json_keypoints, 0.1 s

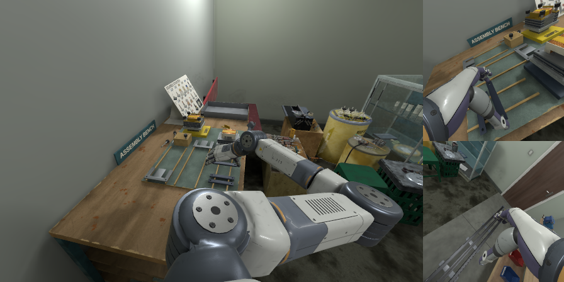R 625 1 275, 0 0 -100, 100 0 0, 96, tips 15 -12 123, 21 106 124, 4 106 125, -13 107 122, -28 104 102. L 186 690 75, 6 31 -95, 92 -39 -7, 96, tips 16 21 119, 21 -112 121, 4 -98 123, -12 -113 119, -28 -110 99. Base. Head 83 31. Camera 61 89 557, 10 85 -52, 99 -12 0
{"right": {"points": [624.6, 1.3, 395.3, 566.6, 1.2, 275.4, 682.6, 1.2, 275.3], "thumb": [14.9, -12.0, 123.1], "index": [21.1, 105.6, 124.2], "middle": [3.9, 106.3, 125.3], "ring": [-12.5, 106.7, 121.6], "little": [-28.1, 104.4, 102.2]}, "left": {"points": [178.7, 652.4, 188.8, 239.0, 666.8, 70.8, 132.7, 712.4, 79.0], "thumb": [15.9, 20.7, 118.7], "index": [21.2, -111.6, 120.6], "middle": [3.9, -97.6, 123.5], "ring": [-12.4, -112.8, 118.5], "little": [-28.4, -109.8, 98.6]}, "base": [0.0, 0.0, 0.000], "head": [1.450, 0.549]}

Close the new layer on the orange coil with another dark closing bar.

{"right": {"points": [624.6, 1.0, 395.3, 566.6, 1.0, 275.4, 682.6, 1.1, 275.3]}, "left": {"points": [178.7, 654.3, 240.0, 238.4, 668.9, 122.0, 133.2, 714.1, 130.2], "thumb": [15.3, 17.8, 119.3], "index": [21.1, -111.2, 120.8], "middle": [3.9, -90.3, 123.4], "ring": [-12.3, -112.4, 118.5], "little": [-28.4, -109.9, 98.7]}, "base": [0.1, 0.0, 0.000]}
